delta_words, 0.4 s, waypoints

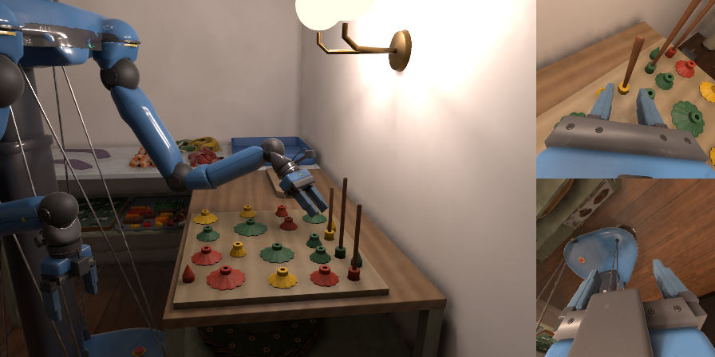R -439 513 721, 0 100 0, -31 0 -95, 94. L 142 383 966, 58 64 -51, -66 0 -75, 42. Base. Camera 1276, 0 29 96, 100 -1 0

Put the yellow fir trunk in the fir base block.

R right 0 L right 29 down 25 near 25 B500500500
